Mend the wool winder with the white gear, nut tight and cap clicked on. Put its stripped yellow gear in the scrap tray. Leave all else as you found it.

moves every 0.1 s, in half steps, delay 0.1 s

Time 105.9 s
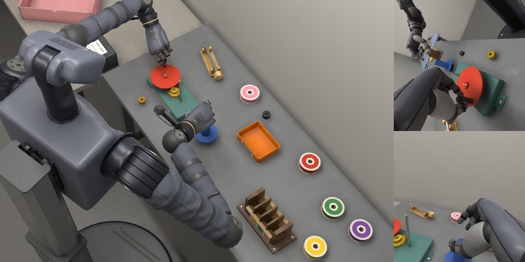C558 R497898521500576564580461546021t515521624i515572625m506543574r490540566l478539559e514880406 L465913586535594496488508599002t515465624i516440625m506455563r490457556l478458551e397854558

hold
hold
L498500502
L498504504
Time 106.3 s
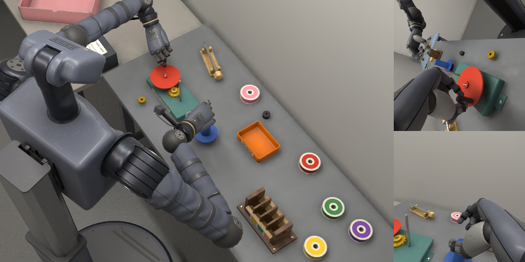C558 R497898521500577564580462546021t515521624i515572625m506543574r490540566l478539559e514880406 L465913586535594496488509599002t515465624i517440625m506455563r490457556l478458551e397854558

L498504504500498500500
L498500504500496500500
L494496502500492500500
L494492502500488500500
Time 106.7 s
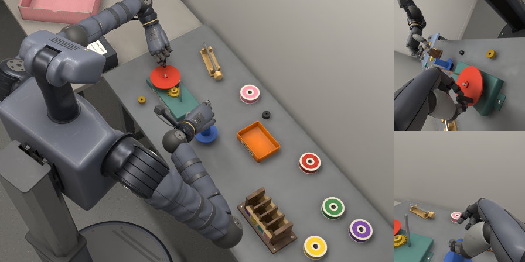C558 R497898520500576564580462546021t515521624i515572625m506543574r490540566l478539559e514880406 L465914587535594496487509599002t516464624i517440626m506455563r490457556l478458551e397854558

L492490502500486500500
L492488500500486498500
L492486502500486498500
L494486502500486500500
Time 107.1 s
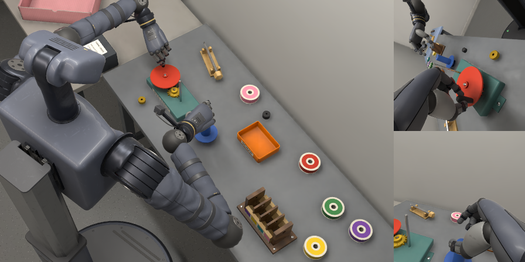C558 R497898521500576564580462546021t515521624i515572625m506543574r490540566l478539559e514880406 L464913586535594499477509597002t516464624i517440626m506455563r490457556l478458551e390857558

L494486500500486500500
L492486500500488500500
L492486500500490500500
L494486502502490498500
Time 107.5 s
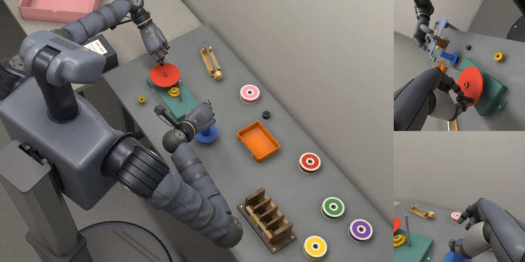C558 R497898521500576564580462546021t515521624i515572625m506543574r490540566l478539559e514880406 L463911586535594503468509594002t516464624i517440626m506455563r490457556l478458551e384859558

L496490502502492498500
L498492502500496500500
hold
hold
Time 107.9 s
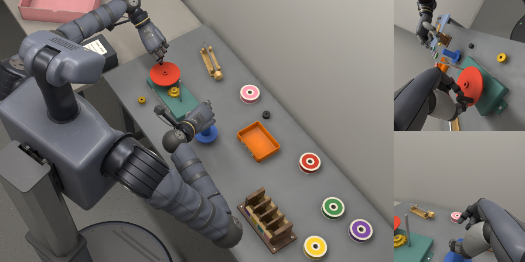C558 R497898521500576564580461546021t515521624i515572625m506543574r490540566l478539559e514880406 L462909586535594505463509593002t516464624i517440626m506455563r490457556l478458551e380860558

hold
L496494502500498500500
L496490500500494500500t503483494i502520492
L494486500502492500500
